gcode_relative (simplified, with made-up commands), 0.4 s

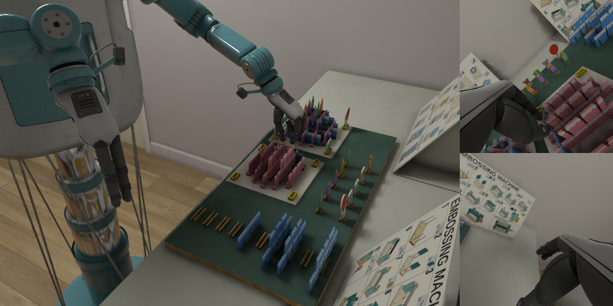R 473 19 330, 0 0 -100, 100 0 0, 96, tips 15 -12 123, 21 106 124, 4 106 125. L 241 531 103, 0 0 -100, -86 -51 0, 5, tips 15 -32 125, 16 -60 126, 6 -44 75. Base. Camera 1008 -53 710, -73 38 -56, 48 88 -3

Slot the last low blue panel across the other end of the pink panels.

T2 G91 G1 X28.4 Y-34.4 Z18.2 A-0.6 B-0.2 C0.0 S1.9
T2 M100 (thumb) 0.0 -1.0 -0.3
T2 M100 (index) 0.3 1.7 -1.1
